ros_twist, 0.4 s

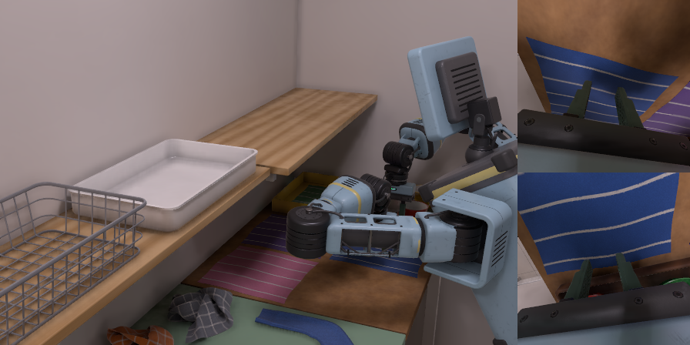R 429 -103 56, -3 8 -100, 96 26 -1, 38. L 373 91 54, 10 -33 -94, 96 27 0, 38. Base. Camera -436 1552 842, 61 -72 -33, -76 -65 0

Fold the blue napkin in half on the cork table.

right_twist: {linear: {x: -0.005, y: -0.008, z: -0.078}, angular: {x: 0.00, y: 0.01, z: -0.07}}
right_gripper: {position: 0.038}
left_twist: {linear: {x: 0.006, y: -0.007, z: -0.070}, angular: {x: 0.01, y: -0.01, z: -0.05}}
left_gripper: {position: 0.038}
cmd_vel: {linear: {x: 0.000, y: 0.000}, angular: {z: 0.000}}
